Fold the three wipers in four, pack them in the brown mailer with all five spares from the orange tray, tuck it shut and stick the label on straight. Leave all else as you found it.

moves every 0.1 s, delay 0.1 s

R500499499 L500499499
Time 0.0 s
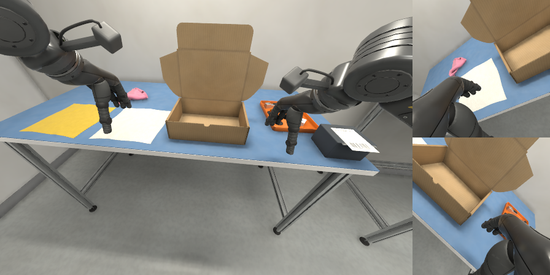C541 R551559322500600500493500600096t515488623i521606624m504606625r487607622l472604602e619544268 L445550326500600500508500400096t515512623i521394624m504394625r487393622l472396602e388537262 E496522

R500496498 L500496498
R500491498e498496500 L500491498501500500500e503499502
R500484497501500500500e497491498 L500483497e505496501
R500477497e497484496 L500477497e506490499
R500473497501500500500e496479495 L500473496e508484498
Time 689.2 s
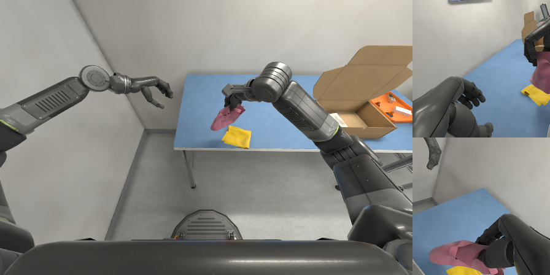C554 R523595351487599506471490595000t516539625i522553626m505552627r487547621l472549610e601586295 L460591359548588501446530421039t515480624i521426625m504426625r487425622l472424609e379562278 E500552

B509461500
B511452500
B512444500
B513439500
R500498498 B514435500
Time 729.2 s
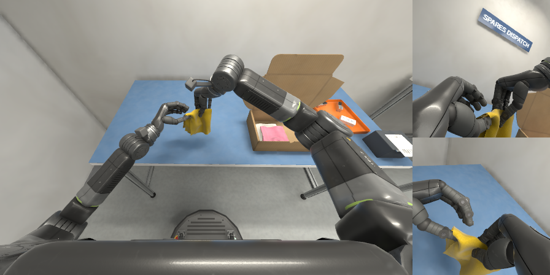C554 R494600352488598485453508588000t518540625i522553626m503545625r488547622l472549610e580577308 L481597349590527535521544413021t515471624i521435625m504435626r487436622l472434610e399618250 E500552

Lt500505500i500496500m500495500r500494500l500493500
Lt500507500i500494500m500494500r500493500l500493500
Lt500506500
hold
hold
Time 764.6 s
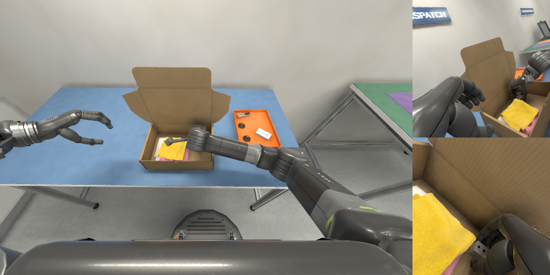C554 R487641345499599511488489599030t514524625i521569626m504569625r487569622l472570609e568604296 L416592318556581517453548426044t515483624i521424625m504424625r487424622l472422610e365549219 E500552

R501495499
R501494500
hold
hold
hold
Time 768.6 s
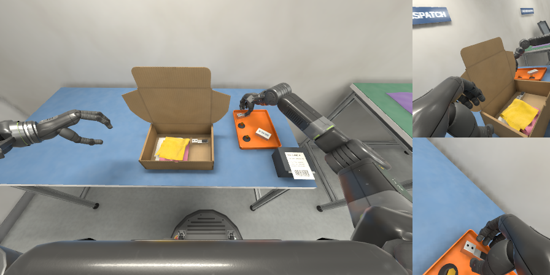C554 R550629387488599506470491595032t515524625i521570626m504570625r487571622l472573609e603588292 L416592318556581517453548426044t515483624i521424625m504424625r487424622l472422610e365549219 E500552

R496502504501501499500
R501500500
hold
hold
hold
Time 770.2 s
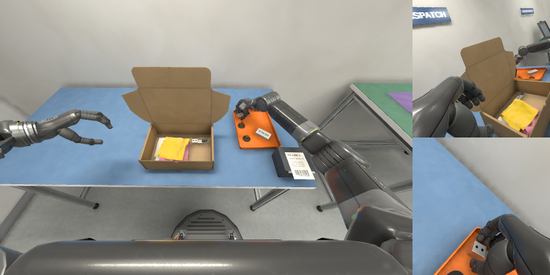C554 R548640390490599507471490595033t515523625i521571626m504571625r487571622l472573609e596592294 L416592318556581517453548426044t515483624i521424625m504424625r487424622l472422610e365549219 E500552

R501502500
hold
Rt500506500i500494500m500496500r500495500l500495500
hold
Rt500506500i500494500m500496500r499495500l500495500
Rt500505500i500494500m500496501r500495500l500495500
Rt500505500i500494500m500496501r500495500l500495500
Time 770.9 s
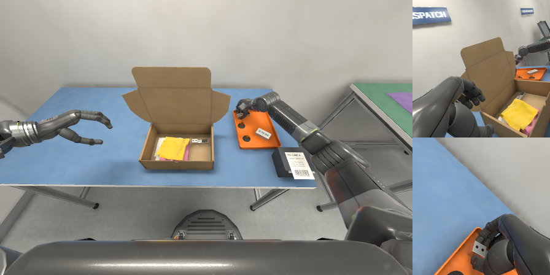C554 R548640390490599507471490595023t515528625i521565626m504567625r488566622l472568609e596592294 L416592318556581517453548426044t515483624i521424625m504424625r487424622l472422610e365549219 E500552

Rt500500499i500499499m500496500r500495500l500494500
Rt500499499r500499500l500494500
Rt501512497i500492498r500498499
Rt502522493i500488497m500497498r500497499
Rt503529490i499485495m500494497
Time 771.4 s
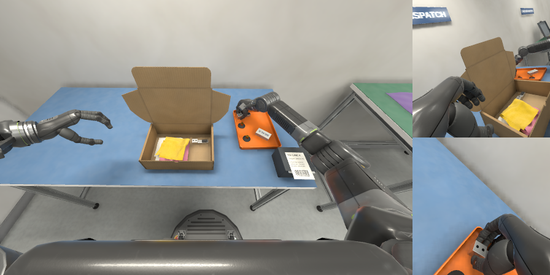C554 R548641390490599507471491595019t515529624i521563625m504563626r488562622l472559609e596592294 L416592318556581517453548426044t515483624i521424625m504424625r487424622l472422610e365549219 E500552

Rt502527490i499485495r500497499
Ri499484495r501496499
hold
hold
hold
R501490499501499500500
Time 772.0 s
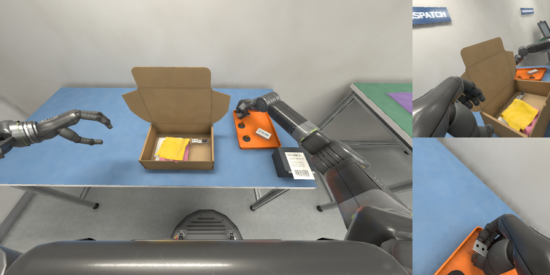C554 R548641390490599507471491595016t516531624i521562626m504563625r488561622l472559609e596592294 L416592318556581517453548426044t515483624i521424625m504424625r487424622l472422610e365549219 E500552

R501480499
R502473498
R503473496
R506475492500499501500
R509476488
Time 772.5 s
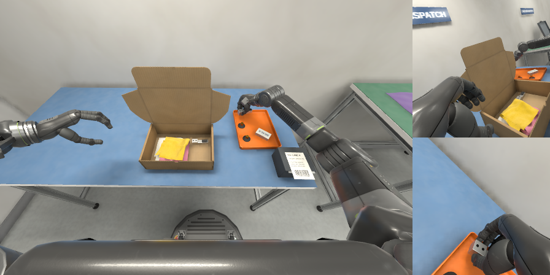C554 R549631389490599508471490595016t516531624i521563626m504563625r488561622l472559609e598590293 L416592318556581517453548426044t515483624i521424625m504424625r487424622l472422610e365549219 E500552

R515479480499497502500
R519480472499496502500
R520482465499496503500
R517483461499497502500e533490472
R510484459499498502500
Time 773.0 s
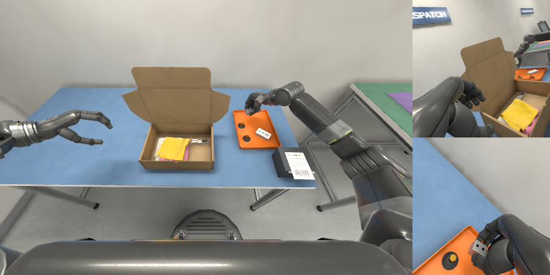C554 R556621377486599506466489594016t516531624i521563626m504563625r488561622l472559609e610586286 L415592318556581517453548426044t515483624i521424625m504424625r487424622l472422610e365549219 E500552

R502484458
R494485455
R489486454499500500500
R486488456
R483490462499501500500
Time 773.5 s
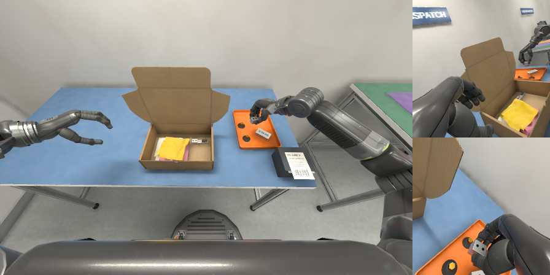C554 R555614355485599506465489593016t516531624i521563626m504563625r488561622l472559609e622582273 L415591318556581517453548426044t515483624i521424625m504424625r487424622l472422610e365549219 E500552

R477492468500502500500t501525491i499483494m501494498r500496498
R469494474500503499500
R459494479500505499500
R453495482500506498500
R448495485500507498500
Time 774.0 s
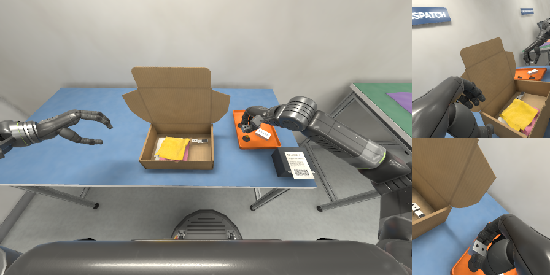C554 R540611341486599507471489595016t516531624i521562626m504563625r488560621l472559609e621584273 L415591318556581517453548426044t515483624i521424625m504424625r487424622l472422610e365549220 E500552

R447497487500508498500e454518539
R447498490500508498500e449515539
R449500491500508498500e446513535
R449502493499509499500e441512532
R448503494499510499500e438510528
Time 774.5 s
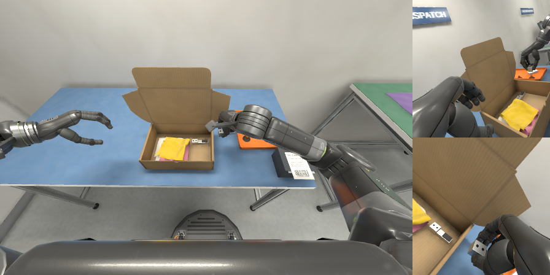C554 R515610335491599509483490598016t516531624i521562626m504563625r488560621l472559609e599593291 L416592318556581517453548426044t515483624i521424625m504424625r487424622l472422610e365549220 E500552

R450505495499509499500
R453507496500508499500
R463509497500506499500
R472511497500504499500
R482518498
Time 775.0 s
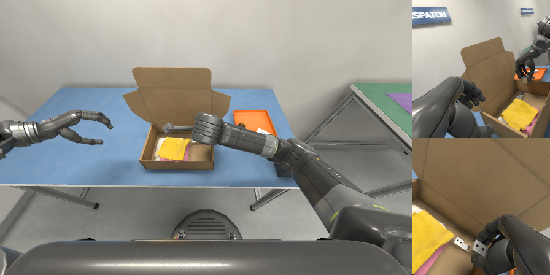C554 R492614333494599509497491600016t516531624i521562626m504563625r488560621l472559609e572597300 L416592318556581517453548426044t515483624i521424625m504424625r487424622l472422610e365549219 E500552

R488526499
R493533500500500501500e499511492
R496536499e502512491
R498533499e503511491
R500530500
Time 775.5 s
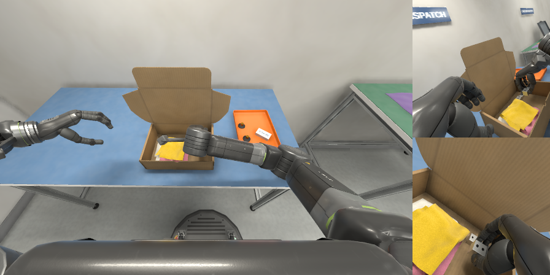C554 R487629333494599508498491600016t516531624i521562626m504563625r488560621l472559609e567602298 L416592318556581517453548426044t515483624i521424625m504424625r487424622l472422610e365549219 E500552

R501525500
R501522500
R501513500
R501505500
hold
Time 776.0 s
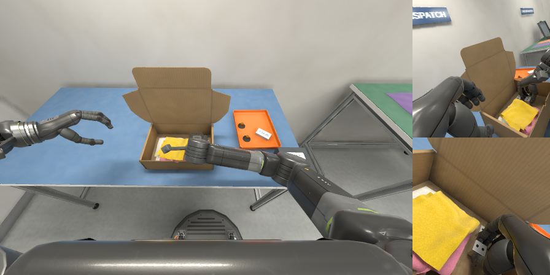C554 R487639333494599508498491600016t516531624i521562626m504563625r488560621l472559609e569607294 L416592318556581517453548426044t515483624i521424625m504424625r487424622l472422610e365549220 E500552

Rt500525490m500495498r500497499
hold
R501500500
R501502500
R501503500
R501503500
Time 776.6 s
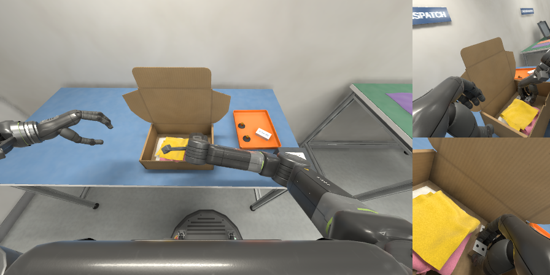C554 R487640333494599509498491600016t515531624i521562626m504563625r487561621l472559609e569607293 L416592318556581517453548426044t515483624i521424625m504424625r487424622l472422610e365549220 E500552

R501503500
R501503500
R501502500
R501502500
R501502500
